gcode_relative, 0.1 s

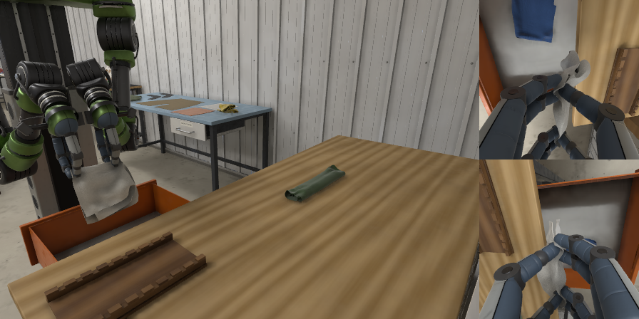R 485 -130 1018, 18 0 -98, -98 -2 -18, 0, tips 0 -8 144, 12 3 147, -12 4 146. L 488 -37 1018, 17 -2 -98, 98 -10 17, 0, tips 0 8 144, 12 -5 147, -12 -6 146. Base. Camera 1225 -342 1279, -65 68 -34, 73 69 -1

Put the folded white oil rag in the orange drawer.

T1 G91 G1 X-6.3 Y-3.5 Z-7.3 A0.0 B-0.3 C0.0 S0.0
T2 G91 G1 X-6.2 Y-3.7 Z-7.3 A-0.1 B-0.3 C0.0 S0.0
